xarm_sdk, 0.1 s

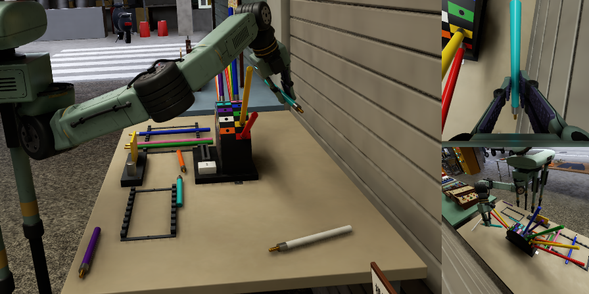R 813 150 1060, 38 34 -86, 88 14 44, 14. Base. Camera 536 -1195 1351, 7 95 -30, 100 -9 -4
arm.set_servo_cartesian([813.3, 149.8, 1059.8, 152.8, -14.2, 106.4])
arm.set_gripper_position(103)
base.move(0.0, 0.0, 0.0)

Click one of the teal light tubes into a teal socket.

arm.set_servo_cartesian([788.1, 204.3, 1086.8, 148.2, -27.3, 100.0])
arm.set_gripper_position(0)
base.move(-0.1, 0.0, 0.0)
